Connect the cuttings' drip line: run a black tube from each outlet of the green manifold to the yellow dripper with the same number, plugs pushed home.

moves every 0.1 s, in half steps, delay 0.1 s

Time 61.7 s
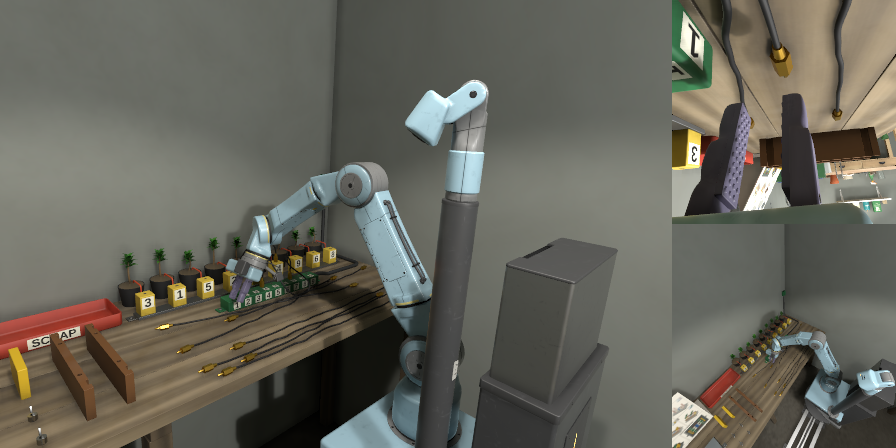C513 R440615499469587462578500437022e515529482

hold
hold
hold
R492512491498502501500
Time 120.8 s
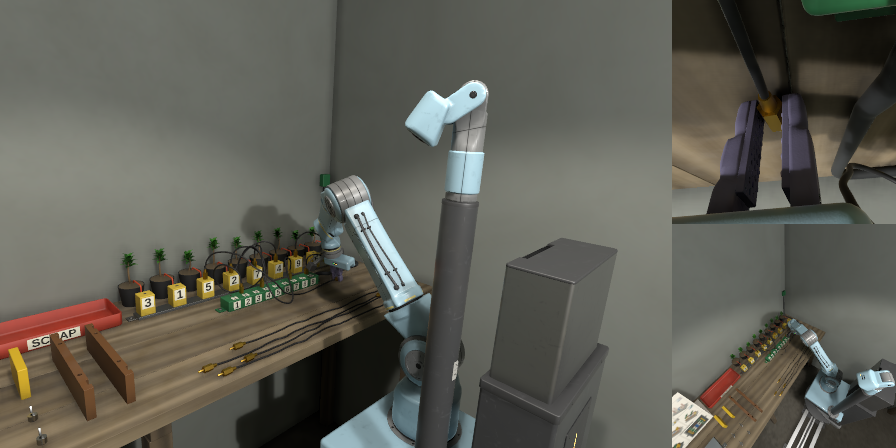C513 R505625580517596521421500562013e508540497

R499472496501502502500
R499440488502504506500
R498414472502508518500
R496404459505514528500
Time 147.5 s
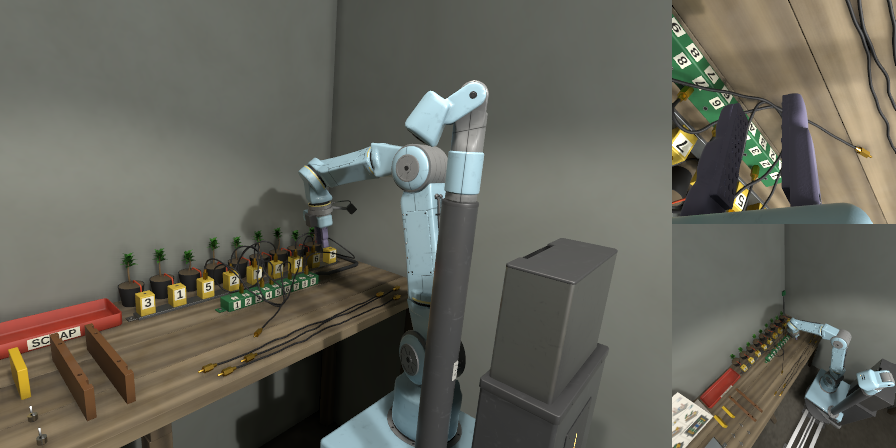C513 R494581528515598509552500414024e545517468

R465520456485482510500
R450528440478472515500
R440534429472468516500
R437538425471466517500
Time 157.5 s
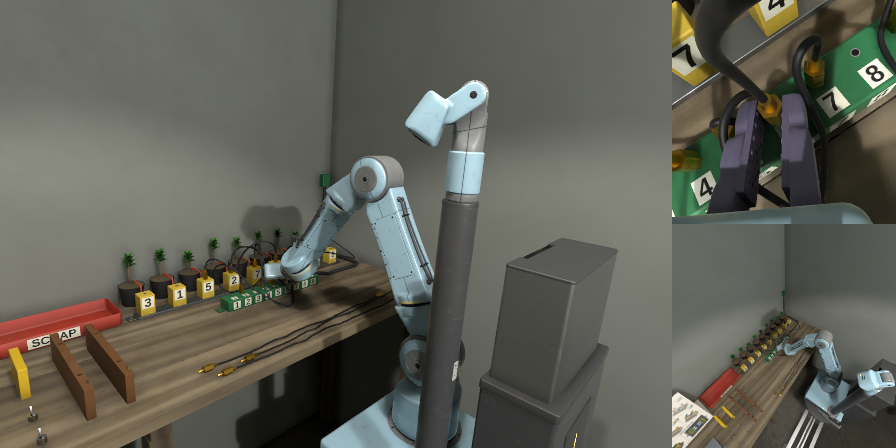C513 R464611550471549582594499534013e523525478

R492506517
hold
R499504506
R501504504
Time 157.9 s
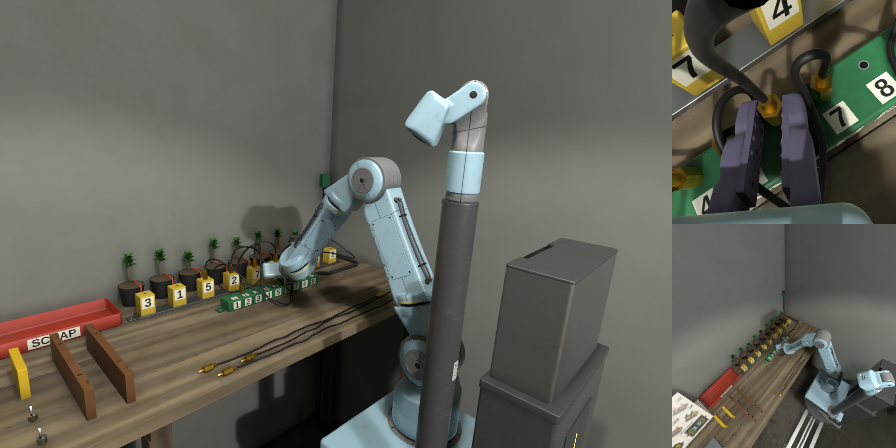C513 R462612551470549582594500534013e522525479

hold
hold
R500504500499500498500
R499504498
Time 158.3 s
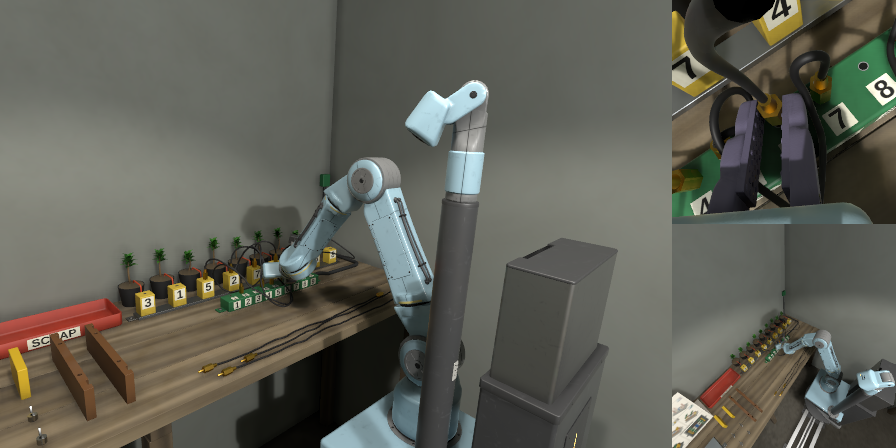C513 R462612552471549582594499534013e522526480

R499508498
R500514500499500498500
R498522501496500498500
R498532501
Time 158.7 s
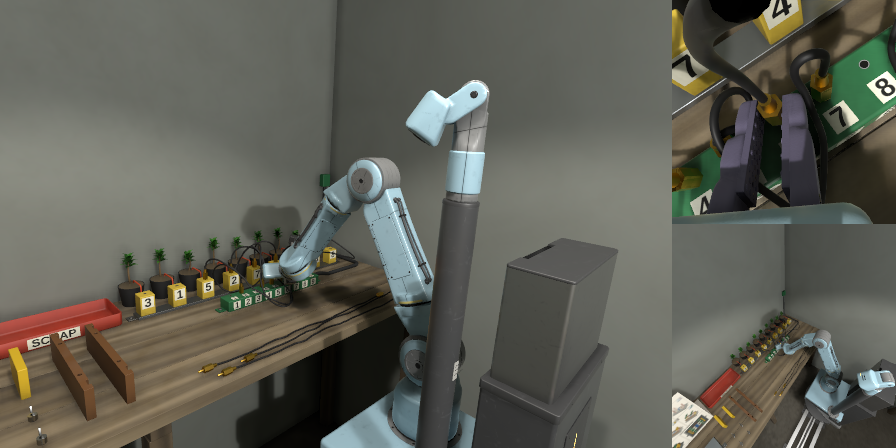C513 R462612551470549582594500534013e521526480

R498542501492500496500
R498550501
R498548501
R498540501
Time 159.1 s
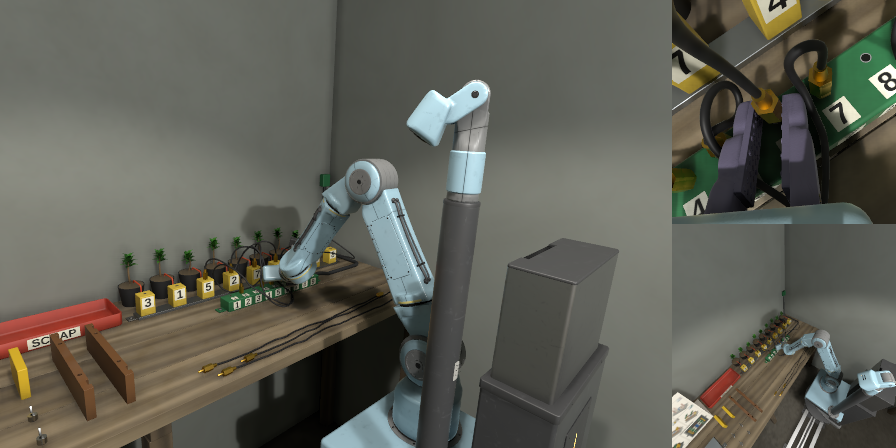C513 R462615552471549582594501533014e520527481

R498534501
hold
R498532501493498493500
hold
R498528501
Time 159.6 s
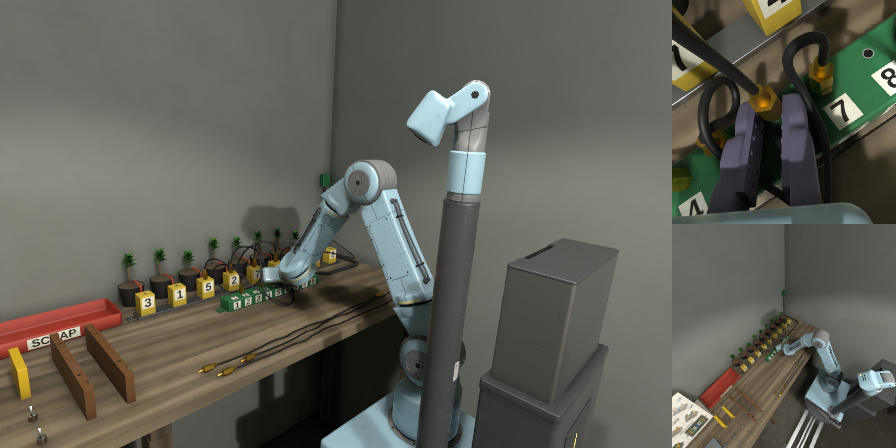C513 R462616551471549582594500534013e519527482

R498514501495500496500
R500500500498500497500
R500482500
R500462500
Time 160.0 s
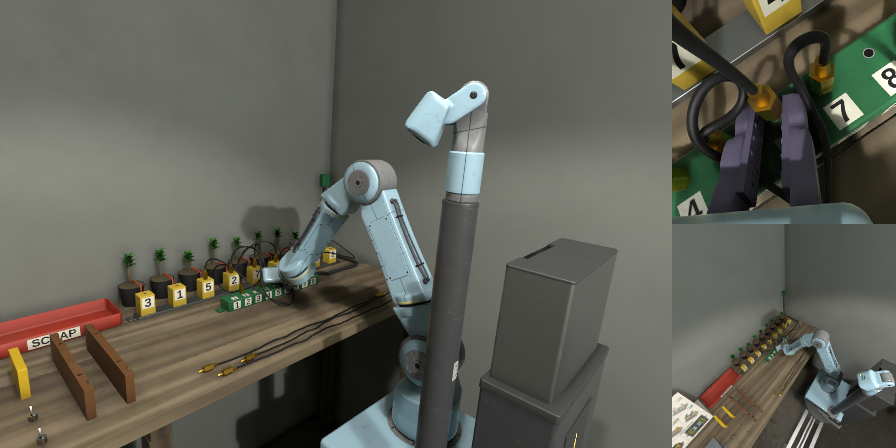C513 R462615551471550582594499534013e521526480

R502438496497500502500
R507420493495500503500
R513420484489500502500
R513436479485502503500
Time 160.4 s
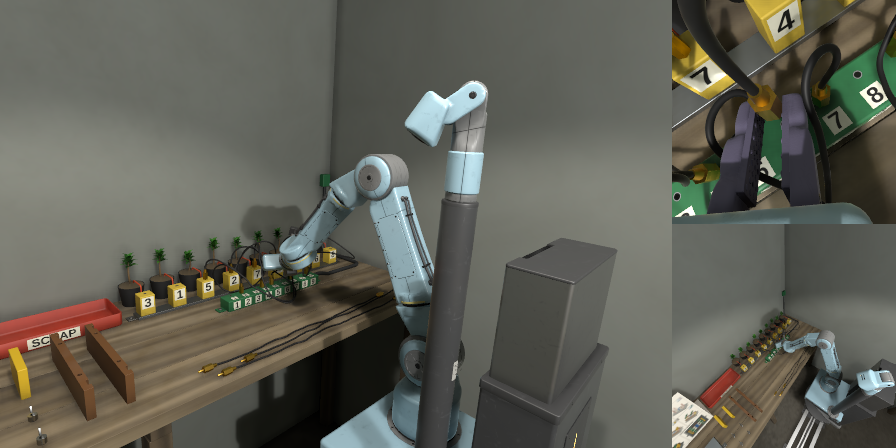C513 R463601550471553580594501534013e530521472

R513442477483502504500e552480470
R514448474481502503500e549484476
R509466467478504503500e537490480
R501480458473504504500e528494484
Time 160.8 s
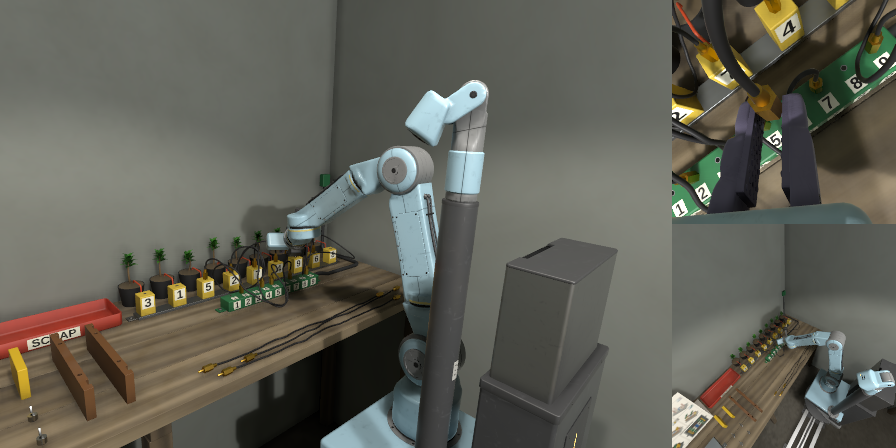C513 R466589545470562572594507532013e540517466

R501486458472506502500e523494487
R497494446467508501500
R489514427458510502500
R483524417452510501500
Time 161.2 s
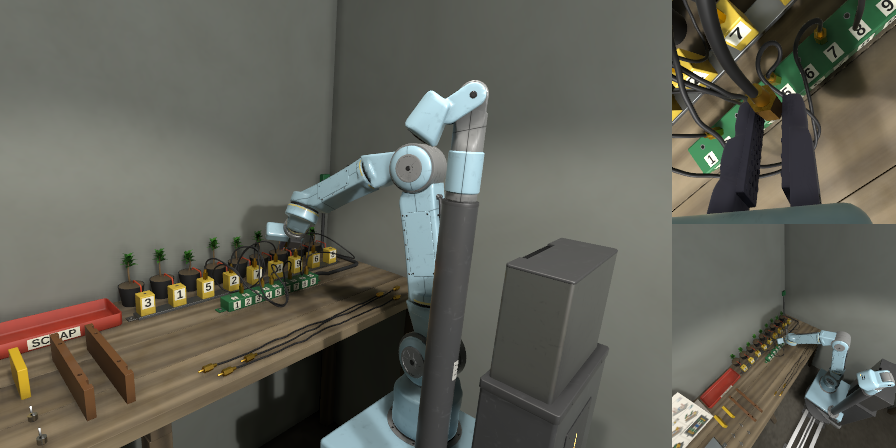C513 R466587533473577558596515524013e543516463

R483526415450512500500
R483524415450512500500
R482524413451512502500
R483524415451512502500
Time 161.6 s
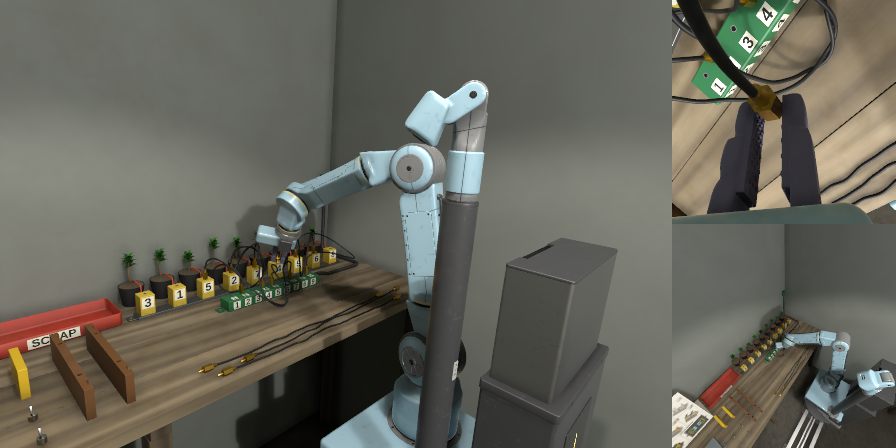C513 R463592514476593528597522509013e542517464

R484524416450512500500
R485530421450512498500
R488540426451514495500
R492550435451514492500
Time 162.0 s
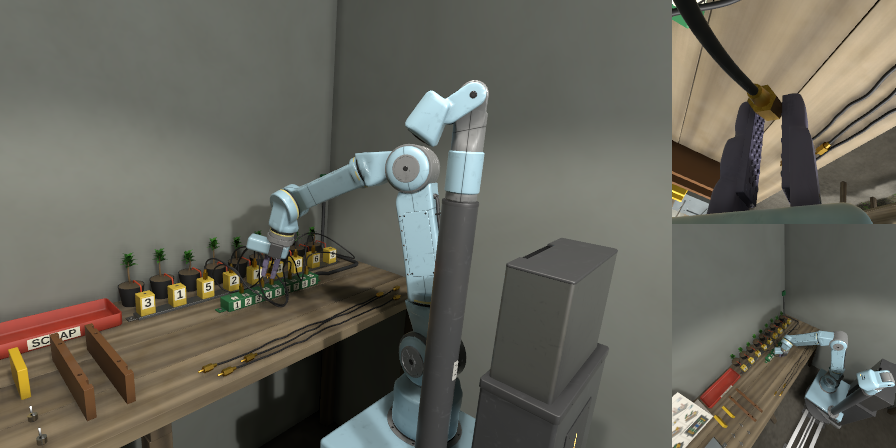C513 R459598496478597494597521492013e539518469

R496560445452512489500
R496568452453512488500
R498570458457512486500
R499566462466510489500
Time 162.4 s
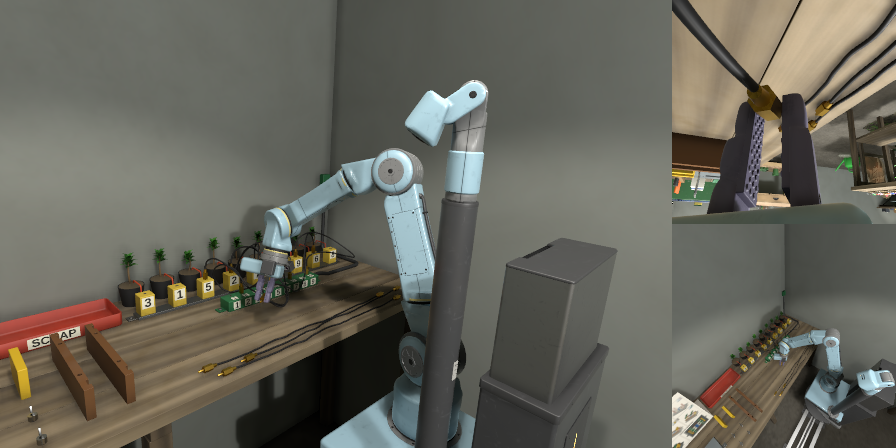C513 R459611484485591462597507478013e531523481

R499560470482504495500
R500548478494502499500
R499536491
R502522499
